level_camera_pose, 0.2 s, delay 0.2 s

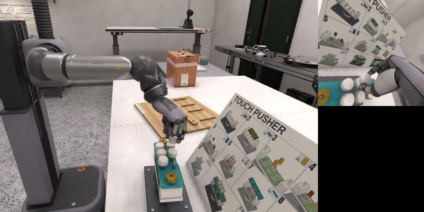R 45 298 479, 0 100 1, 80 1 -60, 13, tips 13 22 105, 12 56 106, 5 38 53, -8 36 46. Base. Camera 1220, 1 39 92, 100 -2 0
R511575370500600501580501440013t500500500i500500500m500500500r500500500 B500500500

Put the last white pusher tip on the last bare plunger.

R512578360500600500580500440000t501509497i502490497
